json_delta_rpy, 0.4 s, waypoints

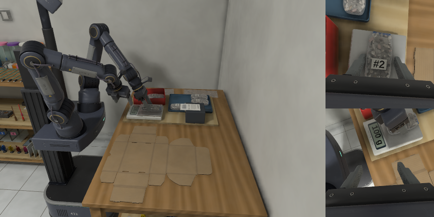R 358 -88 162, 12 45 -88, 97 -26 0, 80. L 480 46 67, 49 -7 -87, 0 -100 9, 66. Base. Camera 659 -1196 741, -7 87 -48, 100 8 0

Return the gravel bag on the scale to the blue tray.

{"right": {"position": {"x": 0.2, "y": 0.0, "z": -0.1}}, "left": {"position": {"x": -0.5, "y": -0.3, "z": 0.2}, "rotation": {"roll": -0.1, "pitch": 0.0, "yaw": 0.0}, "grip": 0.44}}
